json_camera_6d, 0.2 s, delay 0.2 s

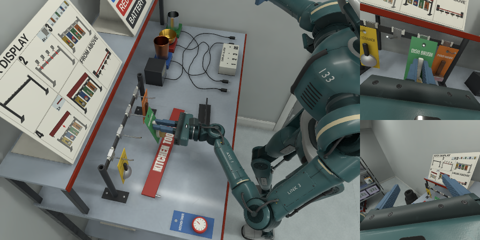R 159 -336 713, -75 57 -33, -66 -61 44, 110. L -82 16 987, -98 -17 11, 20 -80 57, 13. Base. Camera 954, 0 -58 -81
{"right": {"position": [0.159, -0.336, 0.713], "rotation": [-0.052, -0.546, -0.836, -0.655, -0.613, 0.441], "gripper": 0.110}, "left": {"position": [-0.082, 0.016, 0.987], "rotation": [0.006, -0.579, -0.815, 0.200, -0.798, 0.568], "gripper": 0.013}, "base": [0.000, 0.000, 0.000]}

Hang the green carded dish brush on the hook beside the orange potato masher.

{"right": {"position": [0.159, -0.336, 0.713], "rotation": [-0.052, -0.546, -0.836, -0.655, -0.613, 0.441], "gripper": 0.110}, "left": {"position": [-0.091, 0.017, 0.991], "rotation": [0.015, -0.578, -0.816, 0.201, -0.797, 0.569], "gripper": 0.009}, "base": [0.000, 0.000, 0.000]}
